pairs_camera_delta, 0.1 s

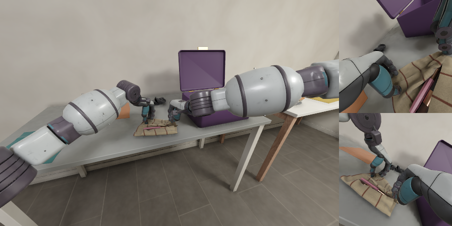R 17 37 659, -21 69 70, -29 -72 62, 0, tips 22 56 150, 30 68 153, 7 66 152. L -130 38 765, 1 87 50, -33 47 -82, 37, tips 21 -29 153, 30 -86 155, 5 -87 155. Base. Head -16 28. Camera 1211, 0 -88 -47

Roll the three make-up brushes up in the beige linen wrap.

R: position x=+0 y=+0 z=+1 thumb thumb_x=+3 thumb_y=+14 thumb_z=-6 index index_x=-1 index_y=-13 index_z=-5 middle middle_x=+0 middle_y=-3 middle_z=-1 | L: position x=+0 y=+3 z=+2 rotation rx=+0.5 ry=+0.0 rz=+0.0 grip=-20 thumb thumb_x=+1 thumb_y=-16 thumb_z=-4 index index_x=-1 index_y=+11 index_z=-3 middle middle_x=+1 middle_y=+6 middle_z=-2 | base forward=+0 left=+0 turn_left=+0.0
